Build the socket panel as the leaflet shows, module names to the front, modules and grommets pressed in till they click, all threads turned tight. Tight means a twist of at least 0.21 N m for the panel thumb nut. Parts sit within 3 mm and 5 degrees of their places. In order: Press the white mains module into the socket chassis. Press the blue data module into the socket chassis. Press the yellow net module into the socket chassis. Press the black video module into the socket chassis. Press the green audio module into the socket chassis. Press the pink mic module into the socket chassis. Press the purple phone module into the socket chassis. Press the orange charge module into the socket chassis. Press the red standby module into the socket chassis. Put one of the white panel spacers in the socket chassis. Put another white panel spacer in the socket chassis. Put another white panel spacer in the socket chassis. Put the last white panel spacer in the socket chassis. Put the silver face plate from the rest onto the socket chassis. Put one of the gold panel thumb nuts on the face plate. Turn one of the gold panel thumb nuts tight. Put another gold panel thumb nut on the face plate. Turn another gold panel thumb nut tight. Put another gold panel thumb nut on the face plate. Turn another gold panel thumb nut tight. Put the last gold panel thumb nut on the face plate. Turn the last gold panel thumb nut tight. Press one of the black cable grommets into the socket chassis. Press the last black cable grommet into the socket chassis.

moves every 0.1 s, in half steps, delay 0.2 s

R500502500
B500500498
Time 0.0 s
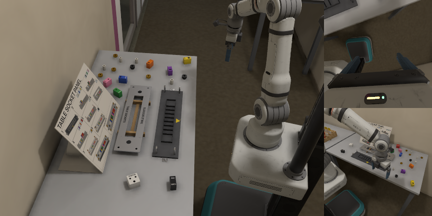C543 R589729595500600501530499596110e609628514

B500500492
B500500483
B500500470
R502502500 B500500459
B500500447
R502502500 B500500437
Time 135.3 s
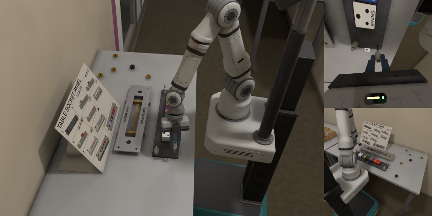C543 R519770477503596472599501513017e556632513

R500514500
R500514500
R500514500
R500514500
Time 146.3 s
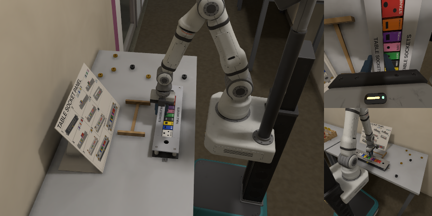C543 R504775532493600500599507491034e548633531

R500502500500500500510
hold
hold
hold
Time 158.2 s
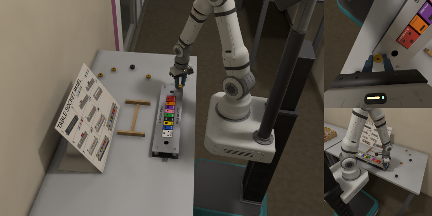C543 R529774584499600500418499443027e560633556

hold
R500502500500550500495
R500502500500600500500
R500502500500624500500
R500502500500624500500
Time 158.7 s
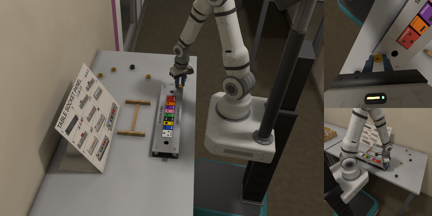C543 R529774584499600500407499463027e560633556

R500502500500626500500
R500502500500626500500
R500502500500626500500
R498502500500626500500
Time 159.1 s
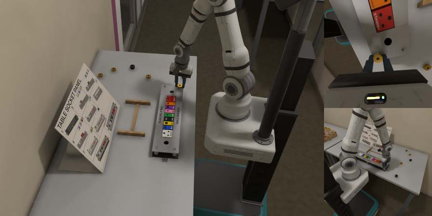C543 R529774584499600500412499548027e560633556

R498502500500628500500
R498502500500628500500
R498502500500626500500
R498502500500626500500
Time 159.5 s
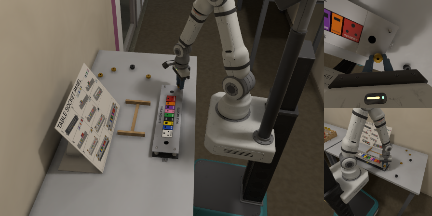C543 R529774584499600501483499599027e560633556

R498502500500626500500
R498502500500626500500
R500502500500626502500
R500502500500628502500
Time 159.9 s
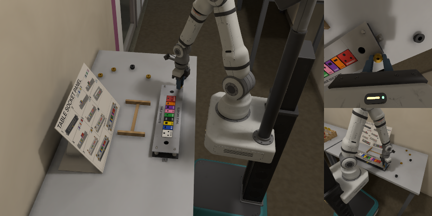C543 R529774584500600501566500575027e560633556

R500502500500628500500
R500502500500626500500
R500502500500626500500
R500502500500626500500
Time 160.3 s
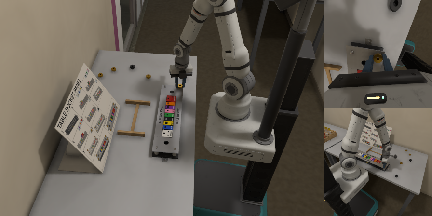C543 R529774584499600501600501495027e560633556

R500502500500626500500
R500502500500626500500
R500502500500626500500
R500502500500628500500
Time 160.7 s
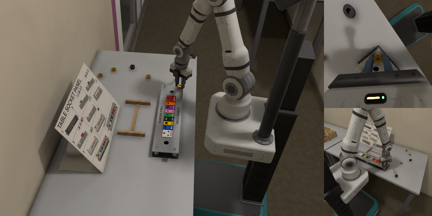C543 R529774584500600501559501419027e560633556

R500502500500628500500
R500502500500610500510
R500502500500526500507
R500502500500436500500
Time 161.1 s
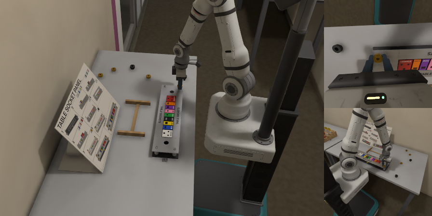C543 R529774584499600500475500403027e560633556

R500502500500386500500
R500502500500374500500
R500502500500374500500
R500502500500374500500
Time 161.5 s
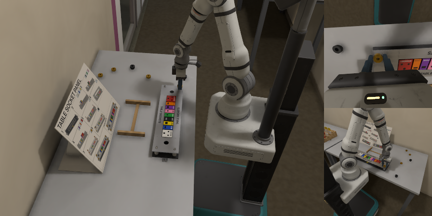C543 R528774584500600501517501401034e560633556

R500502500500374500500
R500502500500374500500
R500502500500374500500
R500502500500374500500
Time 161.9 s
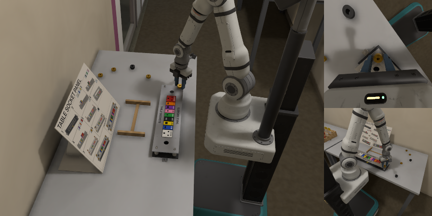C543 R528774584499600501587501451034e560633556

R500502500500374500500
R500502500500374500500
R500502500500374500500
R500502500500374500500
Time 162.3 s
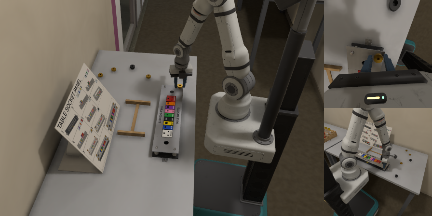C543 R528774584499600501593501537034e560633556

R500502500500374500500
R500502500500374500500
R500502500500374500500
R500502500500374500500
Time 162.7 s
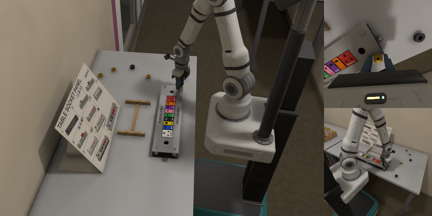C543 R528774584499600500529500596034e560633556

R500502500502374500500
R500502500502374500500
R500502500500374500500
R500502500500374500500
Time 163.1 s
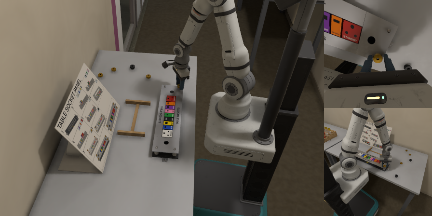C543 R528774584499600501444499583034e560633556

R500502500500374500500
R500502500500374500500
R500502500500374500500
R500502500500382500500
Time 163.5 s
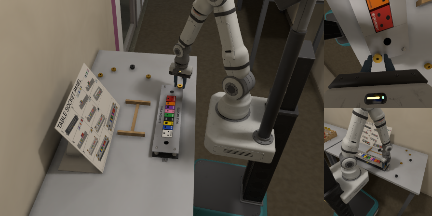C543 R528774584499600500400499508034e560633556

R502502500500424500500
R500502500500468500500
hold
R500502500
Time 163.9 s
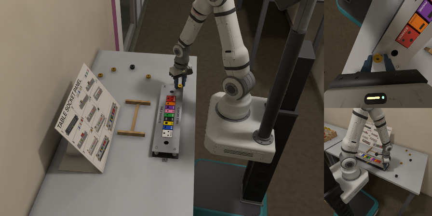C543 R528774584500600500417500445034e560633556

R500502500500510500488
R500502500500550500500
R500502500500596500500
R500502500500620500500
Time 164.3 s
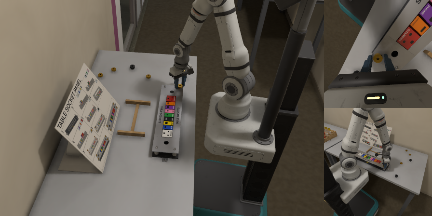C543 R528774584500600500414500448034e560633556

R500502500502626500500
R500502500502626500500
R500502500500626500500
R500502500500626500500
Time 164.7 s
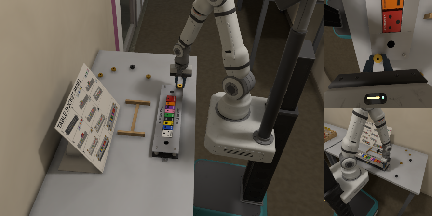C543 R529774584499600501404499529025e560633556

R500502500500626500500
R500502500500626500500
R500502500500626500500
R500502500500626500500
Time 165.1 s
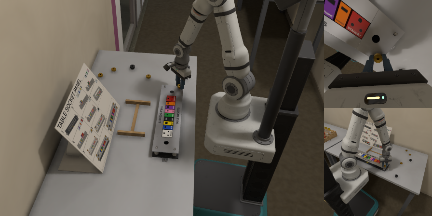C543 R529774584499600500462499593025e560633556

R500502500500626500500
R500502500500626500500
R500502500500626500500
R500502500500626500500
